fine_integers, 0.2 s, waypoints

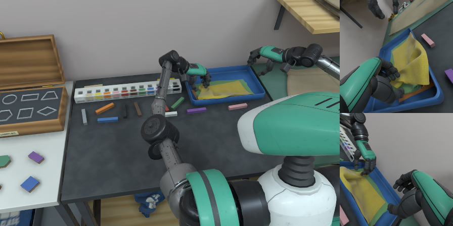R 661 -156 951, 33 20 -92, 79 47 39, 40, tips 15 19 124, 21 74 126, 4 74 125, -13 75 122, -27 76 109. L 722 42 830, 5 -21 -98, -18 96 -21, 29, tips 15 -25 124, 21 -69 125, 4 -69 125, -13 -69 122, -28 -71 109. Base. Camera -141 343 1593, 69 -13 -72, -18 -98 1
66108,-15582,95106,14313,25236,5072,4006,1473,1915,12422,2113,7394,12587,362,7448,12545,-1278,7507,12171,-2735,7638,10945,72249,4209,83046,-2815,30842,-3285,2858,1507,-2506,12421,2101,-6855,12516,381,-6873,12525,-1270,-6877,12168,-2756,-7143,10883,0,0,0

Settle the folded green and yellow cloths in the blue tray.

66093,-15563,95126,14313,25236,5072,3996,1485,1891,12424,2110,7400,12585,365,7454,12541,-1275,7513,12167,-2730,7656,10944,72247,4102,82769,-2822,30839,-3293,2850,1519,-2543,12419,2087,-6878,12490,378,-6866,12528,-1273,-6871,12172,-2744,-7212,10881,27,0,1
